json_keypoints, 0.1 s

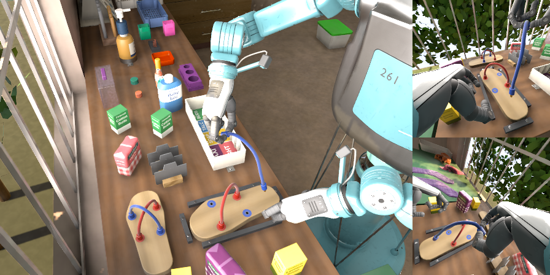R 497 -181 203, -10 26 -96, 93 37 0, 2, tips 18 34 106, 19 57 108, 7 45 62. L 461 -16 98, -10 -54 -84, -98 18 1, 24, tips 16 -20 106, 16 -73 108, 7 -44 74. Base. Camera 824 225 707, -40 -60 -69, -83 56 0
{"right": {"points": [509.6, -212.1, 318.8, 487.2, -185.3, 203.5, 507.5, -177.2, 203.5], "thumb": [18.0, 34.1, 105.9], "index": [19.4, 57.1, 108.0], "middle": [6.7, 44.8, 62.5]}, "left": {"points": [473.3, 48.2, 198.8, 439.6, -12.5, 98.5, 482.5, -20.2, 98.2], "thumb": [16.1, -19.9, 106.5], "index": [16.4, -73.3, 108.0], "middle": [6.6, -43.7, 73.8]}, "base": [0.0, 0.0, 0.000]}

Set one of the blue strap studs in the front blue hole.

{"right": {"points": [508.9, -212.1, 296.8, 487.8, -182.6, 182.0, 506.5, -175.7, 182.1], "thumb": [19.0, 40.4, 102.6], "index": [20.5, 48.5, 102.9], "middle": [6.6, 44.8, 62.6]}, "left": {"points": [474.5, 34.5, 193.1, 441.1, -26.2, 92.8, 483.8, -33.8, 92.6], "thumb": [16.0, -19.8, 106.4], "index": [16.3, -73.4, 107.9], "middle": [6.6, -43.7, 74.0]}}
